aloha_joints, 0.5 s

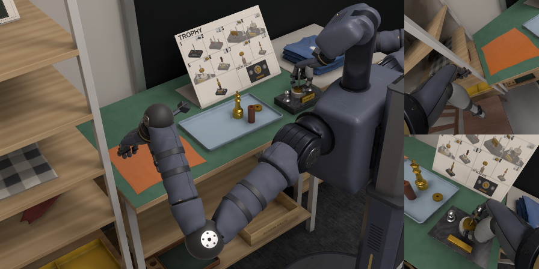R joints 44 91 -56 120 75 -38 45, 469 -347 844, 2 34 -94, 100 -6 0, 18, tips 16 24 124, 15 70 125, 6 45 63, -10 43 56, -22 42 51. L joints 5 70 36 119 76 -100 17, 407 454 1009, 0 0 -100, -100 0 0, 96, tips 15 12 123, 21 -106 124, 4 -106 125, -13 -107 122, -28 -104 102. Torso joints 580. Base. Camera -546 1112 1918, 59 -55 -59, -71 -70 -6
[0.088, 1.222, 0.630, 2.082, 1.332, -1.750, 0.293, 1.00, 0.015, 0.012, 0.123, 0.021, -0.106, 0.124, 0.004, -0.106, 0.125, -0.013, -0.107, 0.122, -0.028, -0.104, 0.102, 0.764, 1.586, -0.977, 2.093, 1.314, -0.669, 0.781, 0.19, 0.016, 0.024, 0.124, 0.015, 0.070, 0.125, 0.006, 0.045, 0.063, -0.010, 0.043, 0.056, -0.022, 0.042, 0.051, 0.580, 0.000, 0.000, 0.000]

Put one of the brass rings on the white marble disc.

[0.088, 1.223, 0.628, 2.081, 1.332, -1.749, 0.293, 1.00, 0.015, 0.012, 0.123, 0.021, -0.106, 0.124, 0.004, -0.106, 0.125, -0.013, -0.107, 0.122, -0.028, -0.104, 0.102, 0.762, 1.584, -0.979, 2.092, 1.309, -0.669, 0.785, 0.23, 0.016, 0.021, 0.125, 0.015, 0.073, 0.126, 0.006, 0.045, 0.063, -0.010, 0.043, 0.056, -0.021, 0.042, 0.051, 0.580, 0.000, 0.000, 0.000]
